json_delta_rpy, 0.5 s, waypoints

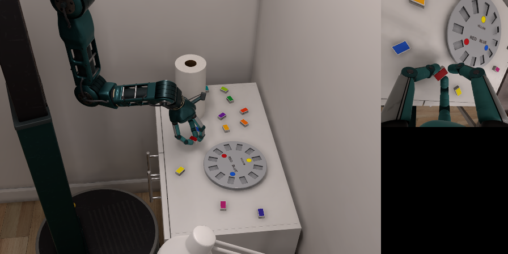R 382 -174 60, 29 -33 -90, -40 -89 20, 20, tips 0 -19 152, 15 8 151, -17 10 152. Base. Camera -79 -1288 1255, 27 67 -69, 93 -37 0

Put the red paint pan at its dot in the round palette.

{"arm": {"position": {"x": 67.8, "y": -57.9, "z": -6.2}, "rotation": {"roll": -1.6, "pitch": 0.3, "yaw": -14.6}, "grip": 0.02, "thumb": {"thumb_x": 0.0, "thumb_y": 3.9, "thumb_z": -0.9}, "index": {"index_x": -2.5, "index_y": -1.3, "index_z": -1.0}, "middle": {"middle_x": 4.6, "middle_y": -2.3, "middle_z": -1.1}}, "base": {"forward": -0.1, "left": 0.0, "turn_left": 0.0}}
